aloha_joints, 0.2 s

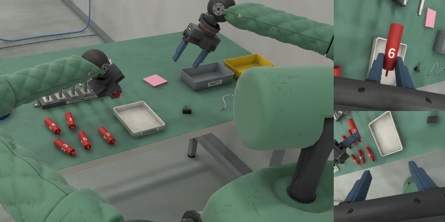R joints 101 43 -92 92 -70 72 -133, 874 -145 271, 11 42 -90, 3 -91 -42, 73. L joints 93 36 -99 88 -94 46 -108, 964 70 120, 43 -42 -80, 16 -83 53, 23. Torso joints 636. Camera -316 383 911, 78 -31 -54, -32 -94 8
[1.623, 0.624, -1.721, 1.543, -1.642, 0.808, -1.889, 0.21, 1.766, 0.748, -1.605, 1.602, -1.227, 1.256, -2.317, 0.66, 0.636]

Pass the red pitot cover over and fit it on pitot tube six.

[1.582, 0.658, -1.660, 1.591, -1.626, 0.689, -1.857, 0.00, 1.684, 0.704, -1.563, 1.552, -1.213, 1.119, -2.361, 0.60, 0.635]
